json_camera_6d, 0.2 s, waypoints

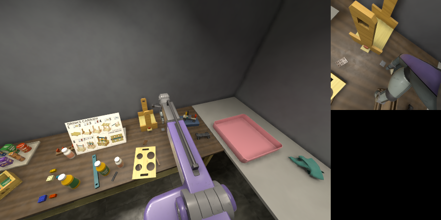R -23 98 955, 7 99 12, -11 -11 99, 42, tips 15 6 122, 16 89 122, 7 36 87, -9 31 78, -18 32 70. Base. Camera 897, 0 -74 -67
{"arm": {"position": [-0.023, 0.098, 0.955], "rotation": [-0.991, 0.082, -0.105, -0.114, -0.107, 0.988], "gripper": 0.042, "thumb": [0.015, 0.006, 0.122], "index": [0.016, 0.089, 0.122], "middle": [0.007, 0.036, 0.087], "ring": [-0.009, 0.031, 0.078], "little": [-0.018, 0.032, 0.070]}, "base": [0.000, 0.000, 0.000]}

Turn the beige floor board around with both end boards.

{"arm": {"position": [-0.032, 0.097, 0.952], "rotation": [-0.999, 0.048, -0.008, -0.013, -0.113, 0.993], "gripper": 0.042, "thumb": [0.015, 0.006, 0.122], "index": [0.016, 0.089, 0.123], "middle": [0.006, 0.036, 0.087], "ring": [-0.009, 0.031, 0.078], "little": [-0.018, 0.032, 0.071]}, "base": [0.000, 0.000, 0.000]}
